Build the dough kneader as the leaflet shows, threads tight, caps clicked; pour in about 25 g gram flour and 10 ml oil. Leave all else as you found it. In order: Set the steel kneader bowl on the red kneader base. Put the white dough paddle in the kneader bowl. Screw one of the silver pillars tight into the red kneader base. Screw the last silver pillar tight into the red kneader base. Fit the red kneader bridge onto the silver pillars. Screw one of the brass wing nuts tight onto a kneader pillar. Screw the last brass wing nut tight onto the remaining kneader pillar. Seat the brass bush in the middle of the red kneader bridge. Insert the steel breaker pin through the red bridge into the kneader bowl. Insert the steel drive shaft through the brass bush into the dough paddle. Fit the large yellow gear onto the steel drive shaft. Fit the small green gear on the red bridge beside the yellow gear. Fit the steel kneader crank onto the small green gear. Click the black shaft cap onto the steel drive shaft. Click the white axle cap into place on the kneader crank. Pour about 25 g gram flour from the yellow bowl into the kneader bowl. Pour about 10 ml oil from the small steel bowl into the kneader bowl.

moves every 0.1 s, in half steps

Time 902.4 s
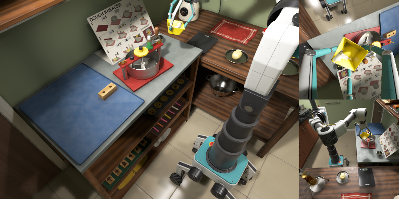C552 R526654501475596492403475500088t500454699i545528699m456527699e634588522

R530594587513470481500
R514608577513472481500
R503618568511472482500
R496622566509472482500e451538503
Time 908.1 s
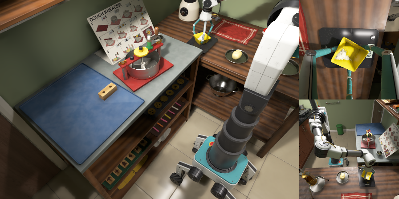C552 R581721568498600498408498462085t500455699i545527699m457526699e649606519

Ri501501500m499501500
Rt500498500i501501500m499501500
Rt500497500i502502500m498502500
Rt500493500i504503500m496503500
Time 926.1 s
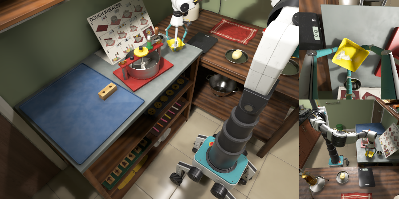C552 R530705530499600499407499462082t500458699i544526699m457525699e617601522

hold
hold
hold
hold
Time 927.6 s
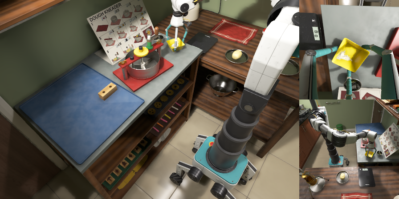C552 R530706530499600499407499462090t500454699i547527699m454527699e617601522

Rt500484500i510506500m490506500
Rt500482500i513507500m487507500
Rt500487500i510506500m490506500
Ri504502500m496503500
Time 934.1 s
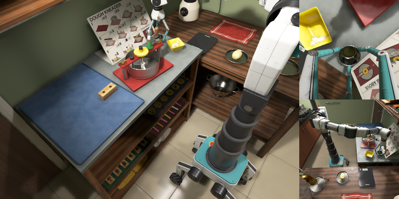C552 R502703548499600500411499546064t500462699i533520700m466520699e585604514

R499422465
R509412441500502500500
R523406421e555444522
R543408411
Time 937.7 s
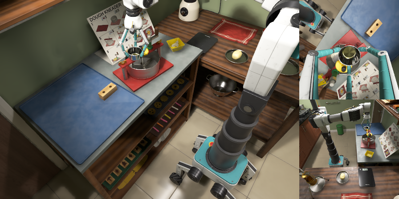C552 R471664459492600498414494551064t500462699i533520700m466520700e561583497

R513500500488500548500
R515504502486500557500
R519512500484500562500
R519518500483500564500
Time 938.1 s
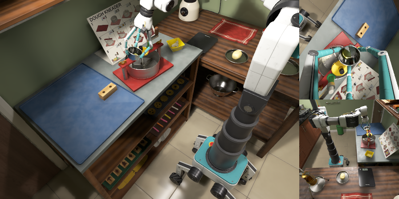C552 R471664459463592491419472552064t500462699i533520700m466520700e578588510

R521520500483498564500
R521518500483498564500
R521514500482498562500
R521514500483500560500
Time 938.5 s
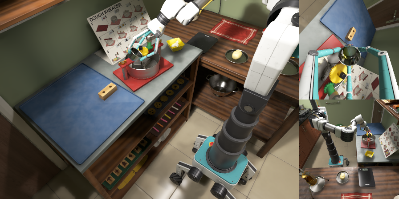C552 R472666459436575484431453555064t500462699i533520699m466520700e599607519

R519514500488500554500
R516514499489500545500i486491497m516492497
R512512498493500538500
R510510499493500532500
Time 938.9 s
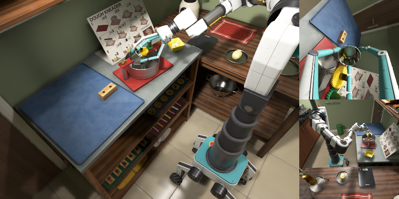C552 R474667459416549478448439560064t500462699i533519699m466520699e615627517

R508510500494500527500
R508508500495500525500
R506506500495500523500
R506508500495500523500
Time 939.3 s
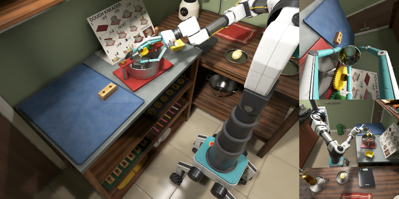C552 R475668460410536477458434562064t500462699i533519699m466520699e623640512

R508506498494500521500i485493497m515491497
R508508500494500521500
R508506500495500518500
R506506500497500516500
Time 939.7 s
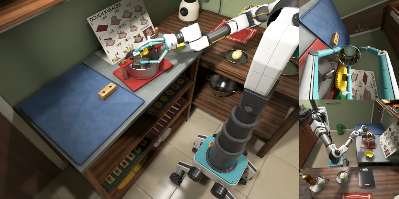C552 R476669460407526476464432564064t500462699i533520699m466520699e630651506

hold
hold
hold
R501498496501500502500
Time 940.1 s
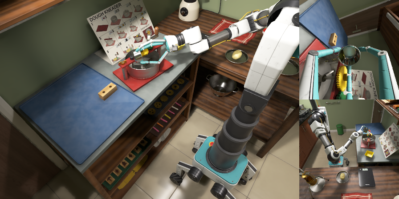C552 R476669460405520475468431565064t500462699i533520699m466520699e632655502

hold
hold
hold
R499498498
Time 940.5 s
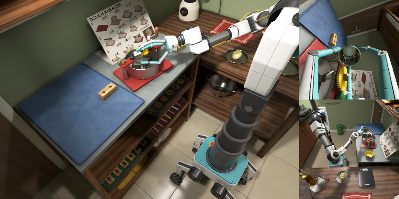C552 R477669460405520475469431565064t500462699i533520699m466520699e632656502

hold
hold
hold
hold
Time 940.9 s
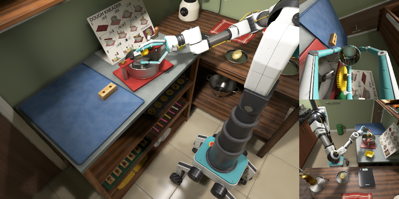C552 R476669460405520475469431565064t500462699i533520699m466520699e632656502

hold
hold
hold
hold
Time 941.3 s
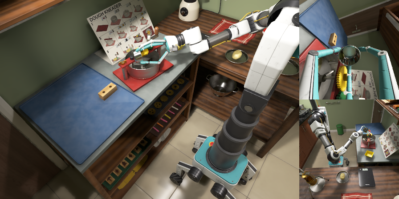C552 R476669460405520475469431565064t500462699i533520699m466520699e632656502

hold
hold
hold
hold
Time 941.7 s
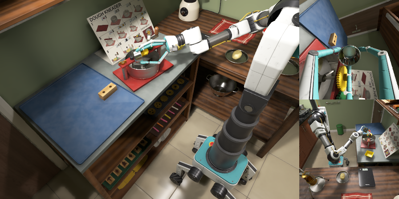C552 R476669460405520475469431565064t500462699i533520699m466520699e632656502

hold
hold
hold
hold
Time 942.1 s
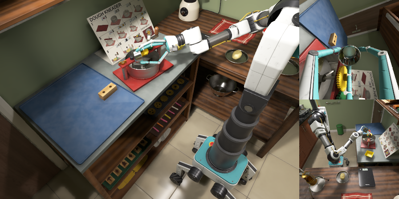C552 R476669460405520475469431565064t500462699i533520699m466520699e632656502

hold
R496492495501500491500
R492488494505500482500
R486480496509500468500
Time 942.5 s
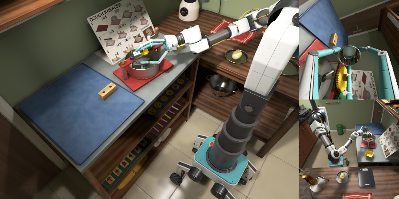C552 R476669460406523475466431564064t500462699i533520699m466520699e630652505

R486482494512500458500e428366577
R486478494513500454500e417354570
R487482492512500452500
R487480493513500450500
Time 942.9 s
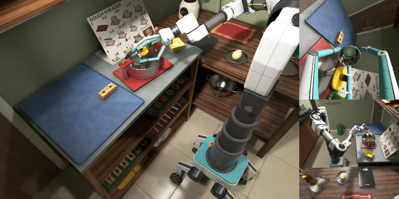C552 R474667459413543477453436561064t500462699i533520699m466520699e617631516

R485480492513500450500
R486480494513500450500
R487484492514500452500
R487484492514500452500
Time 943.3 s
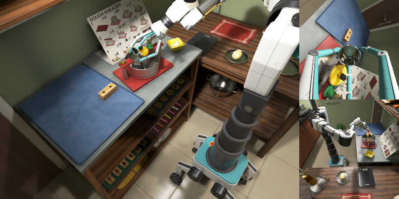C552 R472666459430569482435449556064t500462699i533520699m466520699e601609519

R487484493513500454500
R494476502509500463500
R505468517505500477500
R516448543503500484500e514440504
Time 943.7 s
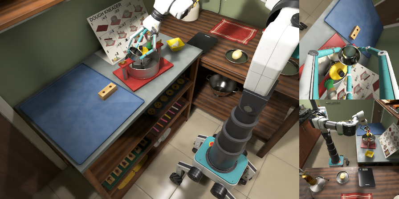C552 R472664460447584487425461553064t500462699i533520699m466520699e589595516

R525428567505498488500m516492497e535436510
R530414589504498486500e543430510
R534416600505498484500
R537428610505500482500
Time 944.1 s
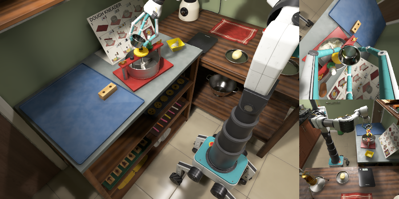C552 R476654471452587488422465552064t500462699i533520699m466520699e595584517

R537434616505500482500
R540450621505498482500
R541466623505498484500e529482506
R540482621505498484500e525488505
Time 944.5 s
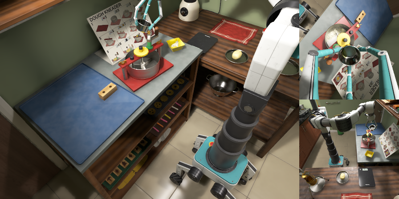C552 R484644494463592490418473550064t500462699i533520699m466520699e601579518

R539494618506500486500e520492504
R539510616507500483500
R539530618507500483500
R535554613507498481500
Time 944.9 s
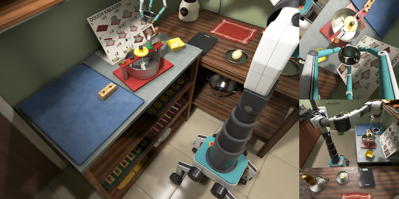C552 R491645515471596492416479549064t500462699i533520699m466520699e604579519

R533576605507498481500
R526596588507498481500e472534498
R521610573507498481500
R517620560507498483500
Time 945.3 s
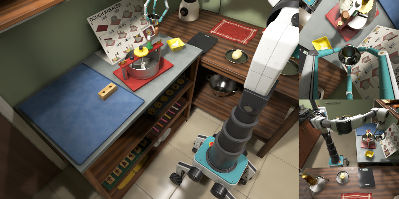C552 R496660531482598495413487548064t500462699i533520699m466520699e600584519

R516626552507500483500
R516630550506500486500e455558491
R515630548506500486500e450558487
R512622544506498486500
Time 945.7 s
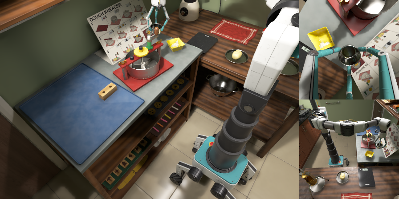C552 R500682541491600497412494547064t500462699i533520699m466520699e593593517

R513614540506498486500
R507592529
R505570517503500495500
R504548507
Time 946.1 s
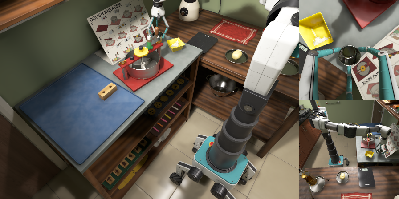C552 R501700547498600499411499546064t500462699i533520699m466520699e586602514

R503536501502500499500
R502524499
R501516496502500499500
hold
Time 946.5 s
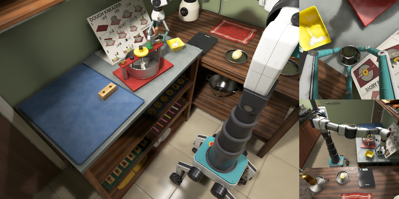C552 R502705548498600499411499546064t500462699i533520699m466520699e585606514

R501500496
hold
hold
hold
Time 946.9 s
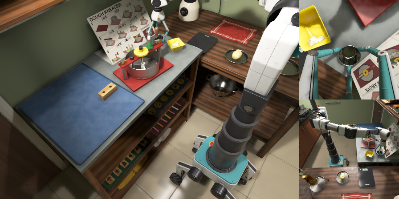C552 R502705547499600500411499546064t500462699i533520699m466520699e585606513

hold
hold
hold
hold
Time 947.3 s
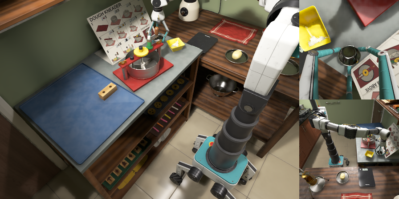C552 R502705547499600500411499546064t500462699i533520699m466520699e585606513

hold
Rt500509499i485493497m515490497
hold
Rt500507499i488494498m512492497
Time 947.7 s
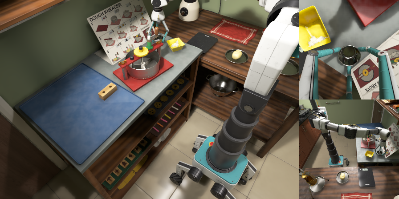C552 R502705547499600500411499546064t500462699i533520699m466520699e585606513

Rt500503499i496498499m505498499
Rt500499500i501500500m500501500
Ri501501500m499501500
Rt500498500i501501500m499501500
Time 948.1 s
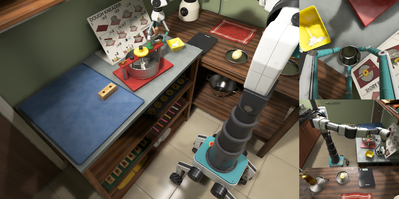C552 R502706547499600500411499546068t500461699i535521699m465521699e585606513

Rt500498500i502501500m498501500
Rt500495500i504502500m496502500
Rt500490500i509505500m491505500
Rt500490500i508504500
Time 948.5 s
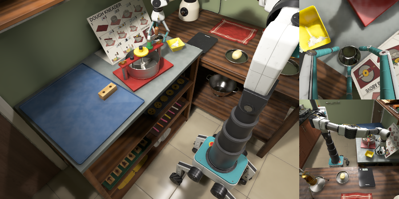C552 R502706547499600500411499546079t500454699i540523700m460524699e585606513

hold
hold
hold
hold
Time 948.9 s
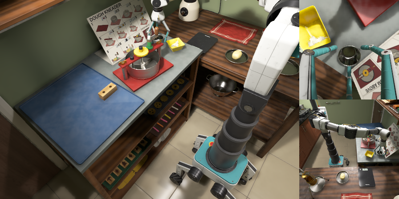C552 R502706547499600500411499546090t500448699i544526699m455526699e585606513

R501484497
R503470497
R505448494e506470506
R510430491
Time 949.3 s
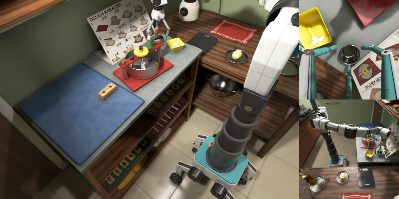C552 R502703547499600500411499546090t500448699i544526699m455526699e586604514

R524416478
R543408463
R558408452
R565410448
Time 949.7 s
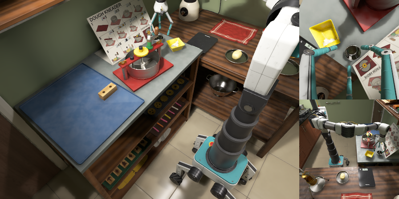C552 R507688543498600500411498546090t500448699i544526699m455526699e596595518

R555428455
R540446466e543472510
R521470479
hold
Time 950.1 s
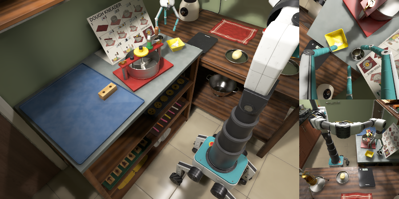C552 R515679537498600500411498546090t500448699i544526699m455526699e606589521

R503494495499500498500
R501496497
R501496497
hold
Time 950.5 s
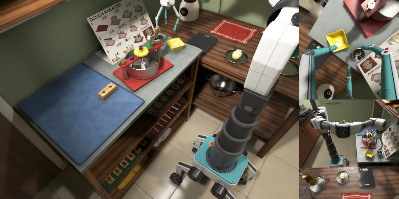C552 R515678537499600500411499546090t500448699i544526699m455526699e606589521

hold
hold
hold
hold
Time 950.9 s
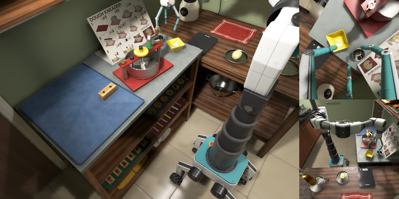C552 R515678537499600500411499546090t500448699i544526699m455526699e606589521

hold
hold
hold
hold
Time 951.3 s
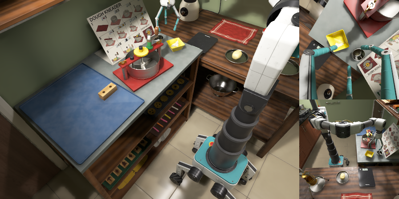C552 R515678537499600500411499546090t500448699i544526699m455526699e606589521

hold
hold
hold
hold
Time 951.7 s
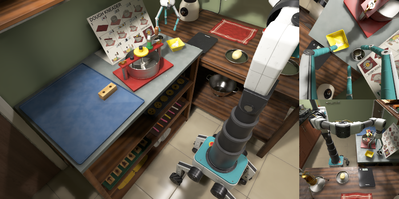C552 R515678537499600500411499546090t500448699i544526699m455526699e606589521

hold
hold
hold
hold
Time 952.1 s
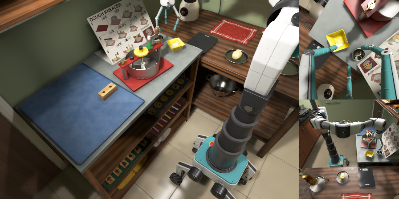C552 R515678537499600500411499546090t500448699i544526699m455526699e606589521

hold
hold
hold
hold
